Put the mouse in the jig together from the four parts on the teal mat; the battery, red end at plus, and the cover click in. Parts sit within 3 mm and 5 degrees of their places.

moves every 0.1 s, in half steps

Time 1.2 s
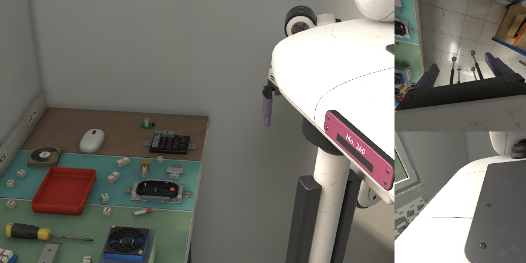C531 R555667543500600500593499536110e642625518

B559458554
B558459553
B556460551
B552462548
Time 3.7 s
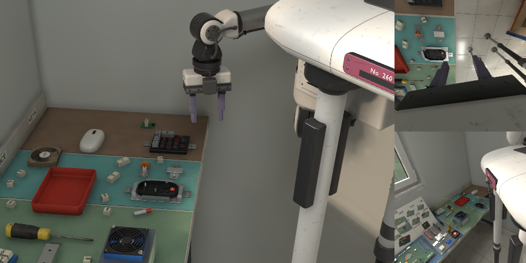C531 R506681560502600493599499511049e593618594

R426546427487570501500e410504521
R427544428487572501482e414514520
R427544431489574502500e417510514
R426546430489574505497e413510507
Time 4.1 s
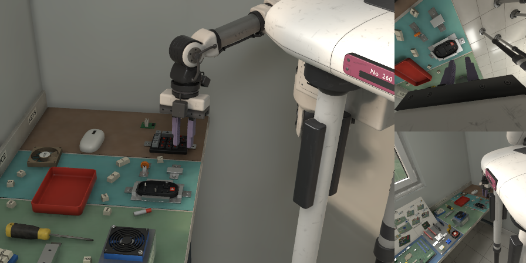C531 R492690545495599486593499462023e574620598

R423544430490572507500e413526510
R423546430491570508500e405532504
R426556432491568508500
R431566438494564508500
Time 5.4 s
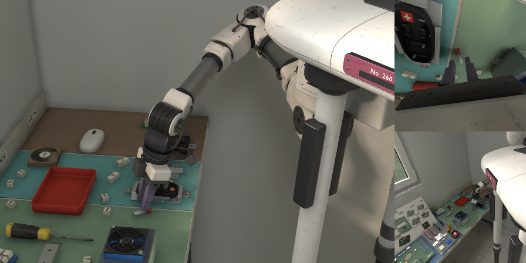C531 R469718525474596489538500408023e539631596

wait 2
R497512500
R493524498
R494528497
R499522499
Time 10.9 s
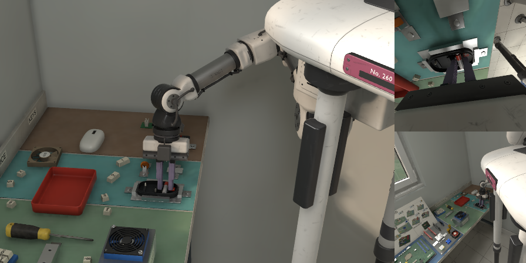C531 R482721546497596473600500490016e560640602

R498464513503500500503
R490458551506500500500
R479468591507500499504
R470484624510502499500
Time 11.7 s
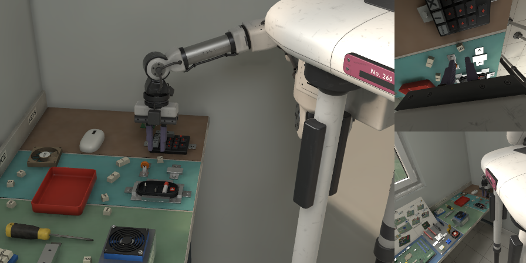C531 R474713583499599484599500489023e562635602

R469502639516502499500
R467502640517502498500
R469504639516500499500
R469508633513500499500
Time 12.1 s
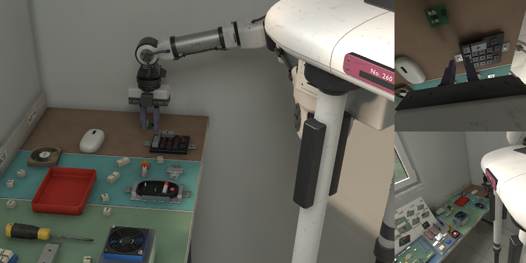C531 R468713611500600494599500488023e555637601

R472512622511502500500
R477520590510502499500
R487524553
R494520522
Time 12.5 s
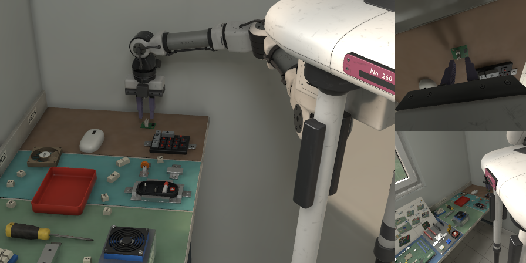C531 R464716630500600499599500487023e547642600

hold
hold
hold
hold
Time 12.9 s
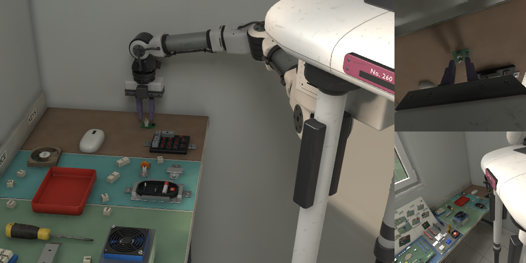C531 R464717631500600500599500487023e546642600

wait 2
R500508503500498500500
R501518504
R503522503
R501518499
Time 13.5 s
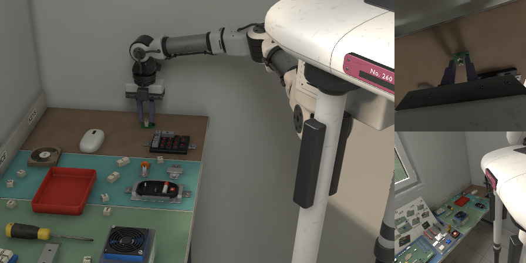C531 R464720631500600500599500488023e546644600

R500510500
R500504500
hold
R500500500501500501485
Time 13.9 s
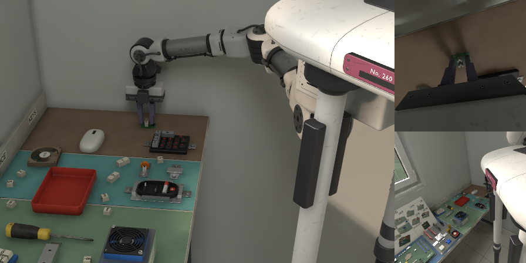C531 R464721631500600500599500488023e546645600

hold
hold
hold
hold
hold
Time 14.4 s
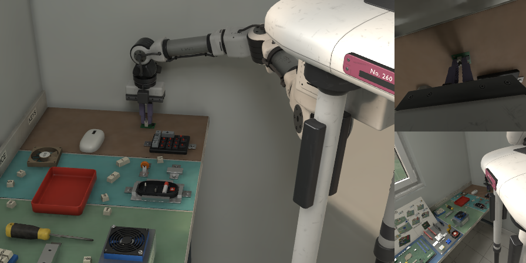C531 R464721631500600501599500488010e547644600

R500480497500500500497
R502460490500500500505
R504444458
R508448418
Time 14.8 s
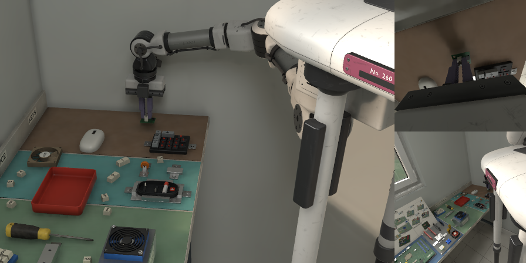C531 R464713626499600501599501488010e549640600

R511466386499498499500
R514486369
R514498360
R515500358
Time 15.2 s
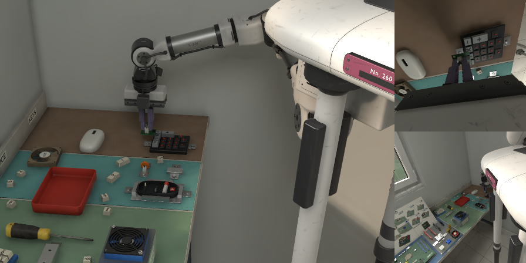C531 R467710600500600501599500489010e554633600

R515500358500498500500e496470493
R513500359
R513500359
R513500359
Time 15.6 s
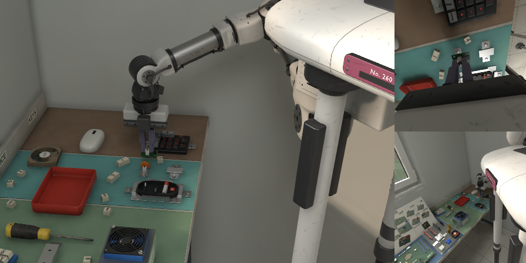C531 R469711571500600502599500490010e552627599

R514504366
R513508376
R510516408
R506522445
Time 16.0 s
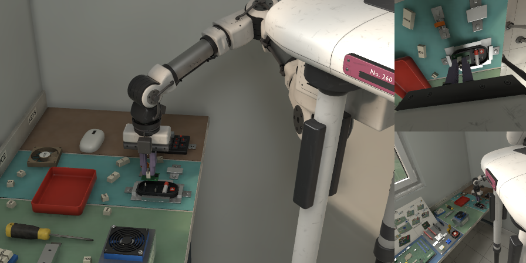C531 R472713549500600502599500490010e543626596

R502516476
hold
R499500499
R500500500
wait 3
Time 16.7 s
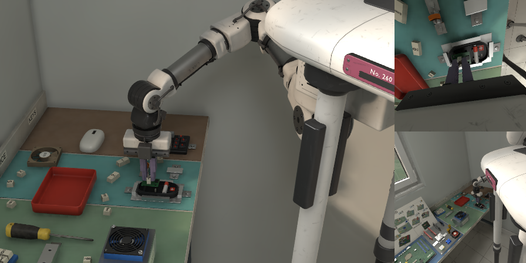C531 R472714547500600501599500490010e541627596

R499512499500498500500
R500522497
R500526497
R500520500
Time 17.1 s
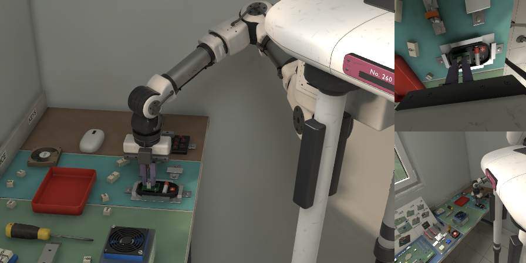C531 R472718547500600501600500491010e540629596

R500512500
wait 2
R500502500500500500510
R500502500500500500507
hold
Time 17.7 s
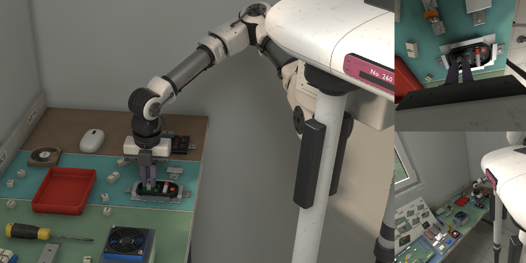C531 R472719547500600501600500491015e540629596

hold
hold
hold
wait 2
R499484501
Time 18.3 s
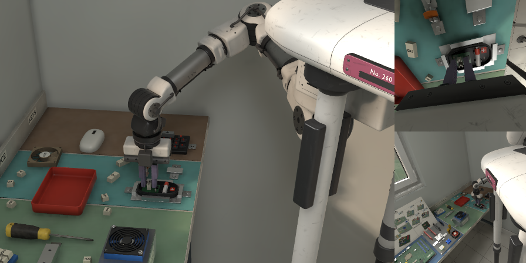C531 R472719547500600501600500491017e540630596

R498470510500500500514
R490468542500498500500
R485478577499496499518
R480490598497496500500
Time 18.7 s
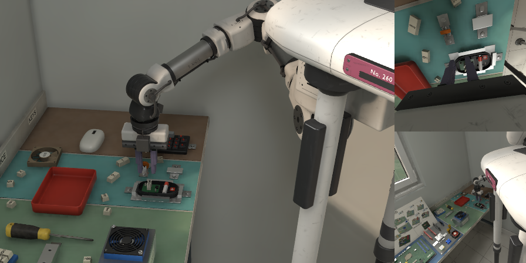C531 R469713557500600500600500492031e544627597

R480500596499494501500
R485510574500496500500
R490514548
R496512523
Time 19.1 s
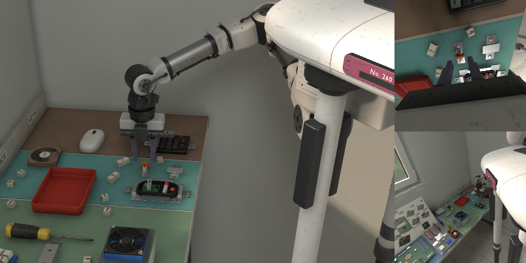C531 R467715571500600500600500495035e548630598

hold
R500500500
hold
hold
hold
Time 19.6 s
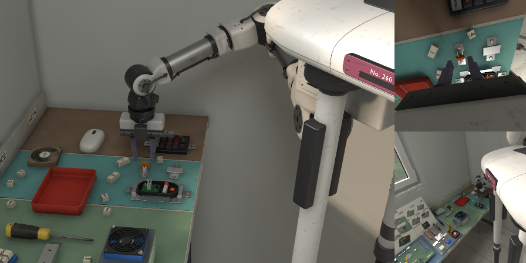C531 R467715571500600500600500495035e548631599

hold
R501514501500504500500
R500526503500508500500
R500530503
R500524500500504500500
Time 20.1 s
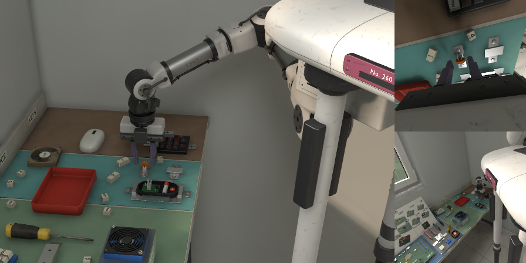C531 R467719572500600500600500491035e548633599

hold
R500506500
hold
R500500500500500500483
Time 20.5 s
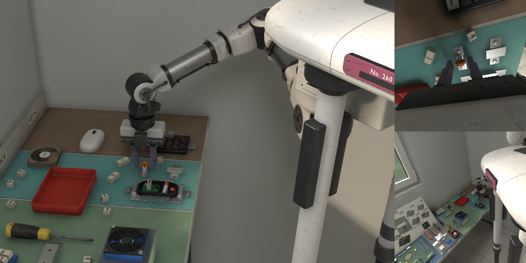C531 R467721571500600500600500490035e547634599

hold
hold
hold
hold
hold
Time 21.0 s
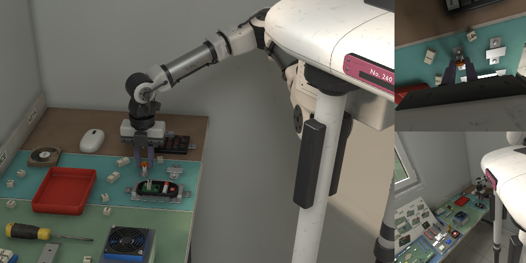C531 R467721571500600500600500490022e547634599

hold
R500500500500500500495
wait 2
R500482500
R502462496
R507450466
R514452433
